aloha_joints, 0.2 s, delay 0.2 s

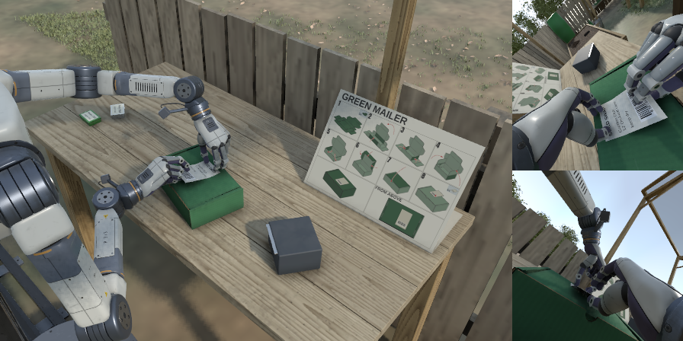R joints 5 17 -61 114 -79 -65 82, 476 -17 104, 87 -2 -50, 50 -1 87, 18, tips 16 29 125, 23 61 125, 7 61 126, -10 41 62, -21 40 56. L joints 67 21 -72 77 88 -62 -38, 576 -20 90, 0 0 -100, -9 100 0, 32, tips 20 -24 125, 24 -71 125, 6 -71 125, -10 -40 66, -22 -39 60. Torso joints 698. Base. Camera 28 -958 956, 46 61 -64, 80 -61 -1
[1.163, 0.359, -1.264, 1.336, 1.543, -1.091, -0.660, 0.33, 0.020, -0.024, 0.125, 0.024, -0.071, 0.125, 0.006, -0.071, 0.125, -0.010, -0.040, 0.066, -0.022, -0.039, 0.060, 0.093, 0.303, -1.058, 1.981, -1.384, -1.127, 1.423, 0.18, 0.016, 0.029, 0.125, 0.023, 0.061, 0.125, 0.007, 0.061, 0.126, -0.010, 0.041, 0.062, -0.021, 0.040, 0.056, 0.698, 0.000, 0.000, 0.000]

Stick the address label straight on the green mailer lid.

[1.151, 0.356, -1.264, 1.313, 1.547, -1.084, -0.686, 0.37, 0.011, -0.022, 0.124, 0.024, -0.071, 0.125, 0.006, -0.073, 0.126, -0.010, -0.040, 0.066, -0.022, -0.039, 0.059, -0.045, 0.423, -1.091, 2.194, -1.453, -1.178, 1.379, 0.19, 0.014, 0.028, 0.124, 0.023, 0.062, 0.125, 0.007, 0.062, 0.126, -0.010, 0.041, 0.064, -0.021, 0.040, 0.058, 0.698, 0.000, 0.000, 0.000]
